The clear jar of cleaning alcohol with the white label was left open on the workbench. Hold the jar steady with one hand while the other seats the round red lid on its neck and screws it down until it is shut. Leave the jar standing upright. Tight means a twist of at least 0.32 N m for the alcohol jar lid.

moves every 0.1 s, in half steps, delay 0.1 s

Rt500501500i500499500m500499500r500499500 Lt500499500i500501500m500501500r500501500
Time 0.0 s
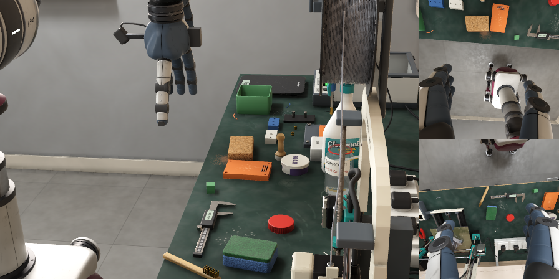C524 R482603519500600500517500599126t500425645i523574647m500574647r477574647e410521493 L477606625500600500483500401126t500576645i523426647m500426647r477426647e431525686

R500500500498496498500t500509500i500491500m500491500r500491500 L500500498t500491500i500509500m500509500r500509500
R502502500495490495500t500512500i500488500m500488500r500488500 L503500492t500488500i500512500m500512500r500512500
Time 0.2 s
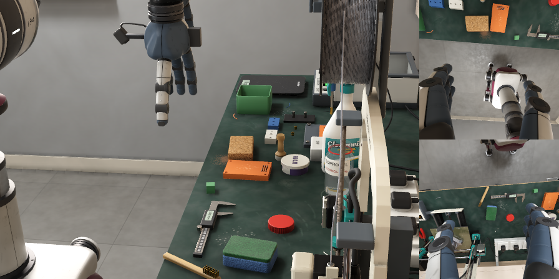C524 R482603519500600500516500599126t500426645i523573647m500573647r477573647e410521493 L477606625500600500483500401126t500575645i523427647m500427647r477427647e431525686

R504506501489480492500t500511499i500489499m500489499r500489499 L509502485t500489500i500511500m500511500r500511500
R508510501482466487500t500508499i500490499m500490499r500490499 L513504476500502500500t500492500i500511500m500511500r500511500
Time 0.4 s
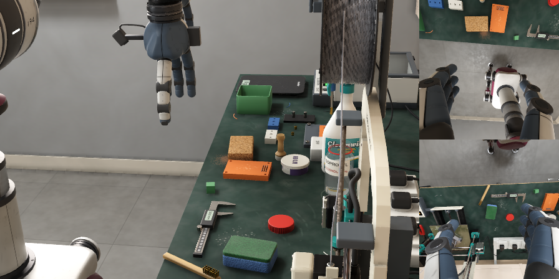C524 R482604519502600497512502599111t500434646i523563647m500563647r477563647e410521493 L478606624500600500483500401112t500566645i523436647m500436647r477436647e432525686

R514514501475452479500t500507500i500496500m500496500r500496500 L519504465500504500500t500493500i500511500m500511500r500511500
R520518500469438472500t500503500 L522504455t500494500i500511500m500511500r500511500
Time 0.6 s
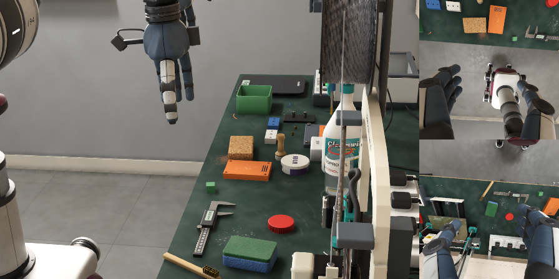C524 R483605519509599491498509600101t500439645i523558646m500558646r477558646e410520494 L479607621500600500482500402102t500562646i523442647m500442647r477442647e433525683

R529520495465426469500t500505502i500494501m500494501r500494501 L528508448500504500500t500494500i500510500m500510500r500510500
R538520495461418468500t500499500i500497500m500497500r500497500 L531510441t500493499i500504500m500504500r500504500e534510447
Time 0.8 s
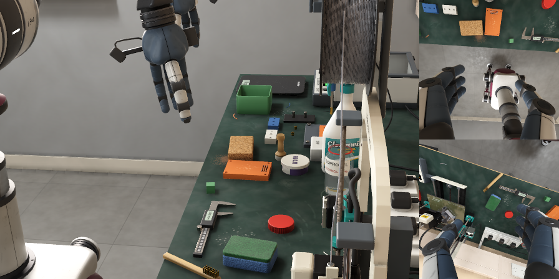C524 R486607519523596483476522594099t500441645i523557647m500557647r477557647e408518496 L482607616500600500481500402092t500558646i523449647m500449647r477449647e436524678

R544522494459416466500t500502500 L534510437500504500500t500492499i500503500m500503500r500503500e536516448
R545522496459418466500t500512500i500495500m500495500r500495500 L534510437498506500500t500498500i500500499m500500499r500500499
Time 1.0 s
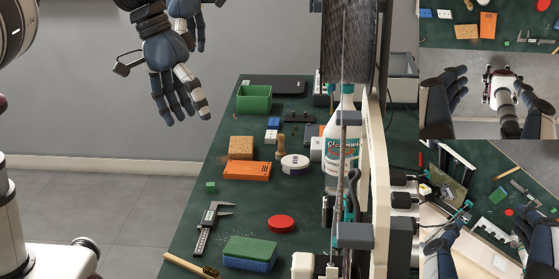C524 R491609518539590479453539579095t500441646i523554647m500554647r477554647e408516498 L485608610499600500480500402085t500555645i523452647m500452647r477452647e440525672

R541522497459424468500t500502499i500501500m500501500r500501500 L532510439t500493501i500507500m500507500r500507500
R537522499461428470500t500507500i500497500m500497500r500497500e511516482 L531510443500504498500t500497500i500501500m500501500r500501500
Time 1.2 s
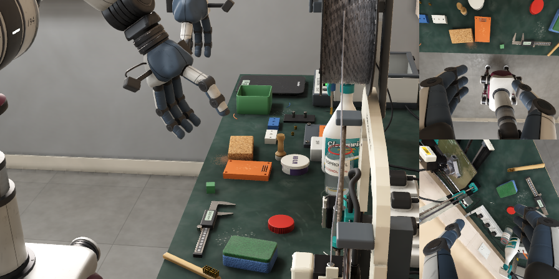C524 R497612518559578481437560549087t500447646i523552647m500552647r477552647e408515502 L489609602499600500478500403081t500552646i523454646m500454646r477454646e445528663

R533522498461430470500t500496499i500503500m500503500r500503500e516550424 L531512443500504498500t500493499i500503500m500503500r500503500
R533522496459432466500 L532514439500504498500t500498499i500498500m500498500r500498500
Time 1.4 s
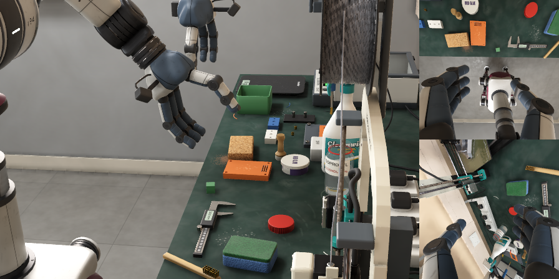C524 R499613518568572485433569529087t500447646i523552647m500552647r477552647e408516500 L492610598500600501477500403076t500549646i523456647m500456647r477456647e446529660

R533522496458434462500 L532514437498504500500
R529520497454438461500 L534514439498504500500
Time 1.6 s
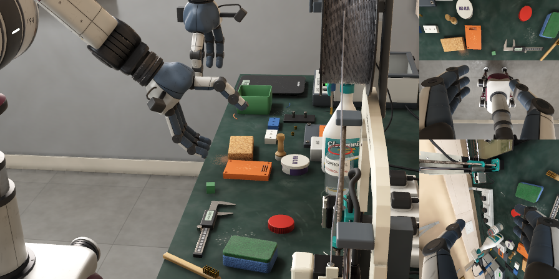C524 R503615518579562493438579502092t500444645i523554647m500554647r477554647e410523491 L495612591500600501475501403074t500547645i523455647m500455647r477455647e449531653

R525518496450440460500 L534516439498504500500
R519516495447442458500 L532518439500506498500e519538439
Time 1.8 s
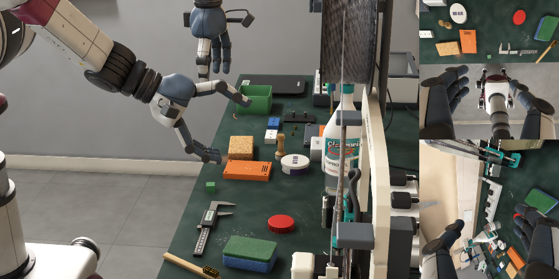C524 R506617518587550502452584476093t500444645i523555647m500555647r477555647e412531482 L499613584499600500474500404076t500548645i523454647m500454647r477454647e451534647

R515516497445444455500 L532518439500506498500e520544437
R511514498439446454500 L533520441
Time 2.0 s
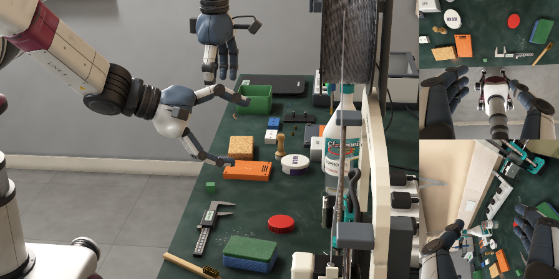C524 R508619518592538512472583451093t500443645i523555647m500555647r477555647e412538475 L502615578500600500471500404076t500548645i523454647m500454647r477454647e453538640

R509512498435448454500 L533522443498504500500
R506514499431450453500 L529526444
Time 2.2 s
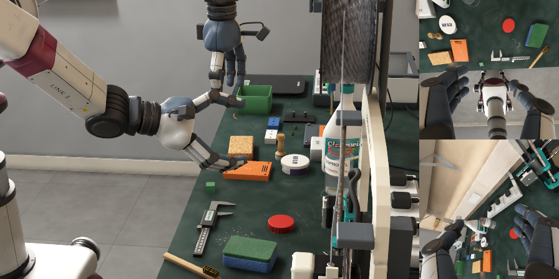C524 R509620518594527523497571430093t500443645i523555647m500555647r477555647e412545471 L506617572500600500471500404076t500548645i523454647m500454647r477454647e455543633

R508514499433454455500 L528526448500504498500
R506512499438460462500e515514509 L524524456500504498500
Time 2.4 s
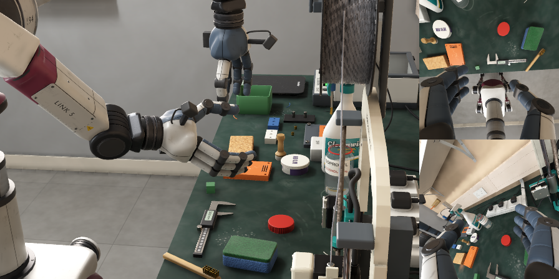C524 R510622518592517536526545414093t500443645i523555647m500555647r477555647e413552468 L509621565499600500469500405076t500548645i523454647m500454647r477454647e456551622

R506508499445468468500e516502515 L519520463
R510504500454476473500 L515518472498502498500
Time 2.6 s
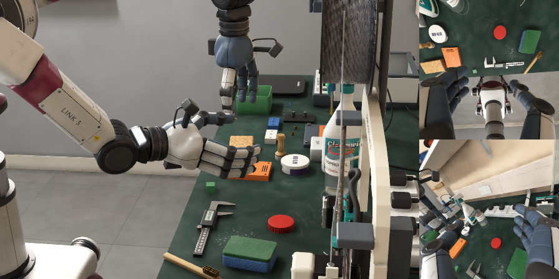C524 R510623518589515543538528412093t500443645i523555647m500555647r477555647e414552469 L511622561499600500468500405076t500548645i523454647m500454647r477454647e456554619

R510504500465482479500 L512512480500502498500
R506502499478488488500 L506508487500502500500
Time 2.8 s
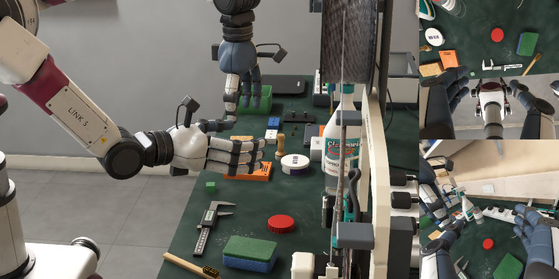C524 R512623518587514547546510412093t500443645i523555647m500555647r477555647e416552470 L513624559500600500467500406076t500548645i523454647m500454647r477454647e455558615

R502500498487494494500 L503506492
R502500498494498497500
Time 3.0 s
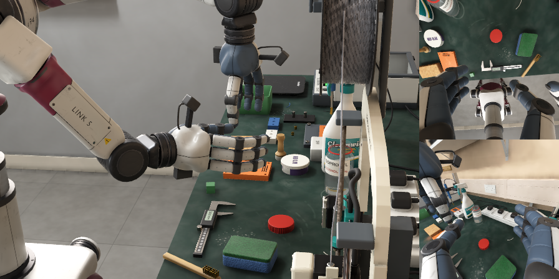C524 R512623518586514550550502413093t500443645i523555647m500555647r477555647e417552471 L513625558500600500466500406076t500548645i523454647m500454647r477454647e455561612

hold
R500500500
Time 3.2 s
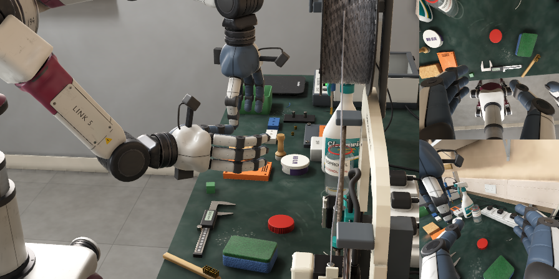C524 R512623518586514550550500414093t500443645i523555647m500555647r477555647e417552471 L513625557500600500466500406076t500548645i523454647m500454647r477454647e455562611

hold
R500502500
R500510500 L502508500
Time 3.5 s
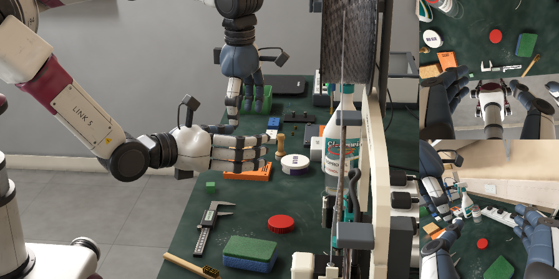C524 R512623518586514550550500414093t500443645i523555647m500555647r477555647e417552471 L513625557500600500467500406076t500548645i523454647m500454647r477454647e455561611

R500526500500500502500e505522493 L502524500e511514506
R502542500e510536490 L502544500500500502500e520522512
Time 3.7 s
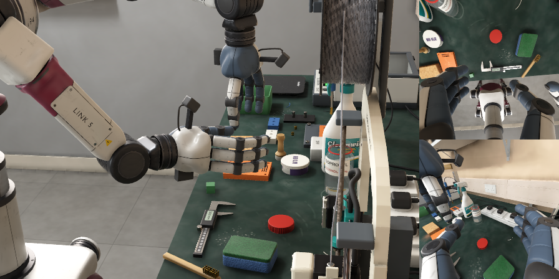C524 R512624518586514550550500414093t500443645i523555647m500555647r477555647e417553471 L513626557500600500467500406076t500548645i523454647m500454647r477454647e455562611

R502556498502500502500e515546486 L502556498e526526515
R504552499e515546486 L502552498500500502500e526524515
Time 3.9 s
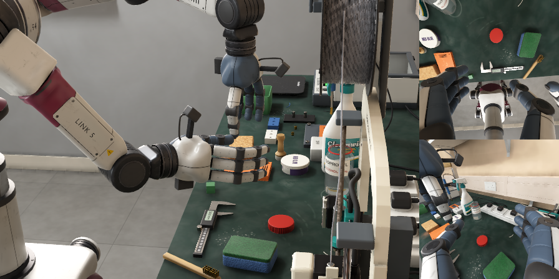C524 R512630518585515550550501414093t500443645i523555647m500555647r477555647e418556470 L513632557499600500467500406076t500548645i523454647m500454647r477454647e457564612

R500542500e511538486 L500540500e524518515
R500536500500500500500e511534486 L498534500e524516515
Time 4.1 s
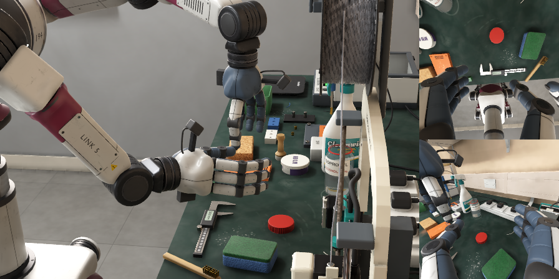C524 R513636518585515550550501414093t500443645i523555647m500555647r477555647e420562469 L514638557498600500467499406076t500548645i523454647m500454647r477454647e459567614

R500536500e511532486 L500536500e524516515
R500538500500500502500e511534484 L502538500502500502500e524518513
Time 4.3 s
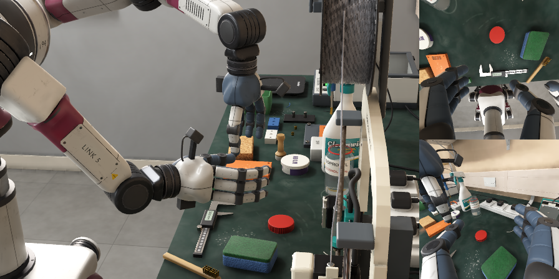C524 R512640518585515550550501414093t500443645i523555647m500555647r477555647e421565468 L513641557498600500467499406076t500548645i523454647m500454647r477454647e462569615

R500542500e512540480 L502544500e528522513
R500548500e512548478 L500548500e533524518
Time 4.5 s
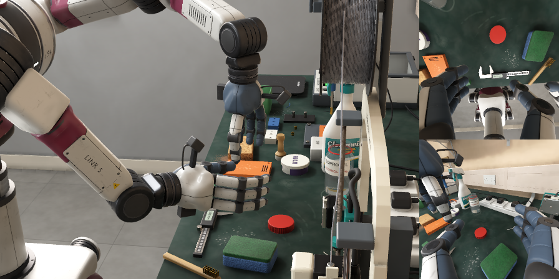C524 R512644518585516550550501413093t500443645i523555647m500555647r477555647e422569466 L514646557498600501466500406076t500548645i523454647m500454647r477454647e464571617

R502548500e513550476 L500546500e533524520
R500538500e509546475 L500538500e529520518
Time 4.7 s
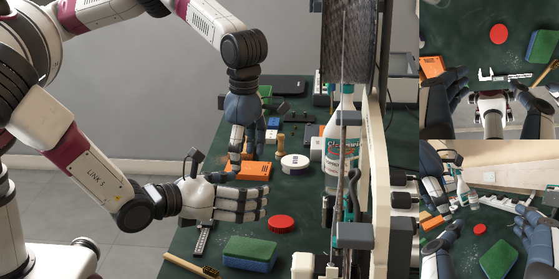C524 R512650518585516550550502413093t500443645i523555647m500555647r477555647e424574464 L514651557497600501466500406076t500548645i523454647m500454647r477454647e468574618

R498536500e507544475 L498536500e529520518
R498538500500498498500e507548473 L498538500500500500500e529522518
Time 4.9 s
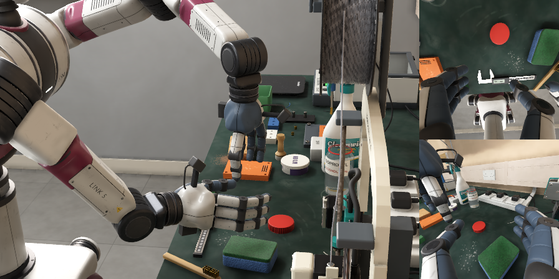C524 R512653518585516550550502413093t500443645i523555647m500555647r477555647e425579461 L514655557498600501467500406076t500548645i523454647m500454647r477454647e471576620

R500534500e503548472 L500534500498500498500e529520520
R500518502501500496500e495542471 L500518500e525516519
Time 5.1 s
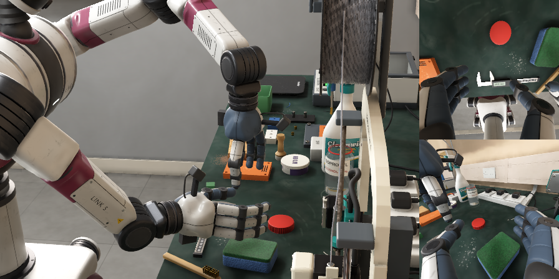C524 R512658518585516550550501414093t500443645i523555647m500555647r477555647e426584459 L514660557498600500466500406076t500548645i523454647m500454647r477454647e474578622

R498500502e488528477 L498502502500500498500e512504512
R500492500501500496500e488512488 L498494502500500498500e502496509
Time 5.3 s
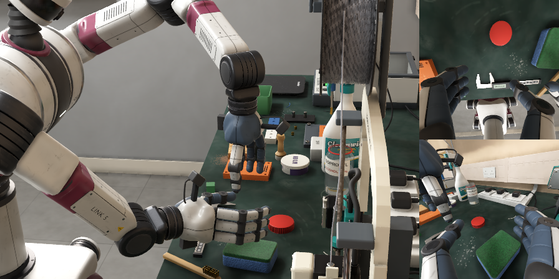C524 R512659518585515550550501414093t500443645i523555647m500555647r477555647e425588456 L513661557499600500466500406076t500548645i523454647m500454647r477454647e477580624

L498492500
R498502502
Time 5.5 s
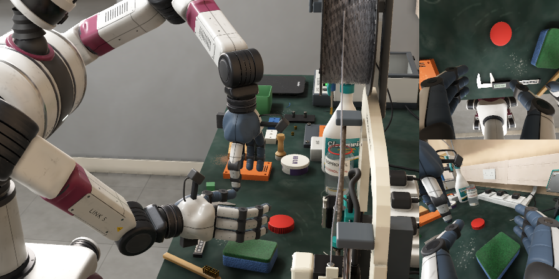C524 R512657518586513550550500414093t500443645i523555647m500555647r477555647e424589454 L513659557501600500467500406076t500548645i523454647m500454647r477454647e477579625

hold
hold
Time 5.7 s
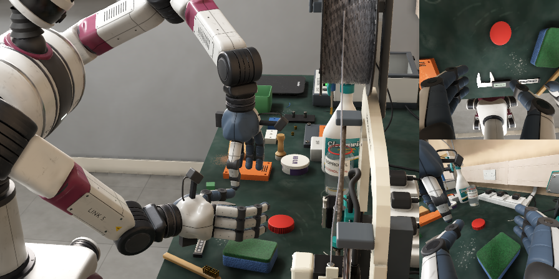C524 R512658518586513550550500414093t500443645i523555647m500555647r477555647e424590454 L513660557500600500467500406076t500548645i523454647m500454647r477454647e477579625

hold
Le507512505
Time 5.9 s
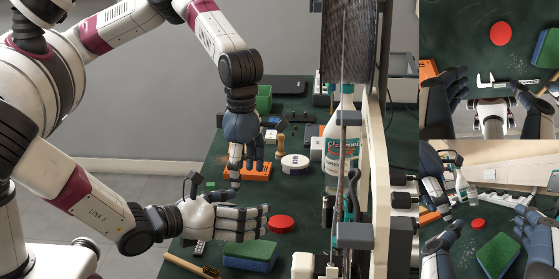C524 R512658518586513550550500414093t500443645i523555647m500555647r477555647e424590454 L513660557500600500467500406076t500548645i523454647m500454647r477454647e477579625

Le512520512
L502504500t500497500i500503500m500503500r500503500e516526513
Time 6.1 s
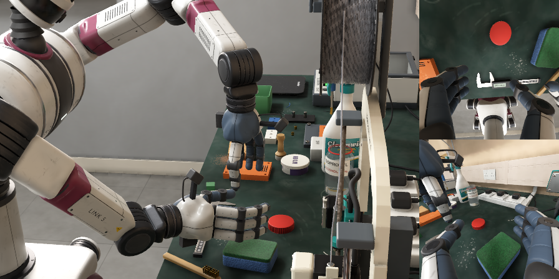C524 R512658518586513550550500414093t500443645i523555647m500555647r477555647e424590454 L513660557500600500466500406076t500548645i523454647m500454647r477454647e478580625

L507504495t500495500e512524502
L516506489t500498500i500502500m500502500r500502500
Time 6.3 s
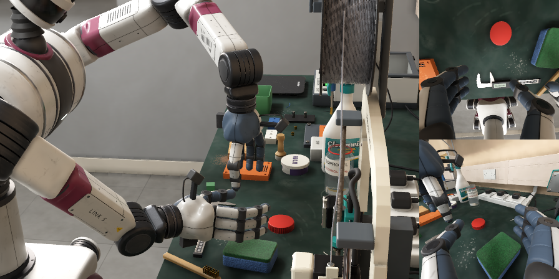C524 R512658518586514550550500414093t500443645i523555647m500555647r477555647e424590454 L513660557500600500467500406074t500547645i523455647m500455647r477455647e479582627

L533508478t500494500i500504500m500504500r500504500
L549516468t500499500i500501500m500501500r500501500
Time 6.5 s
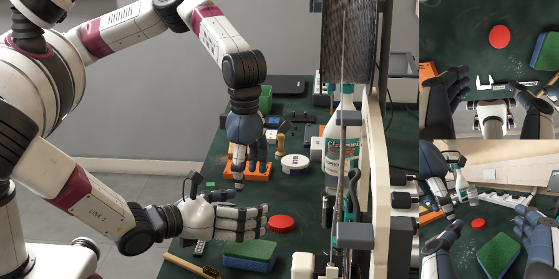C524 R512658518586513550550500414093t500443645i523555647m500555647r477555647e424590454 L516660556500600500466500406071t500545645i523456647m500456647r477456647e480585626

L560526460
L563534459t500502500i500499500m500499500r500499500
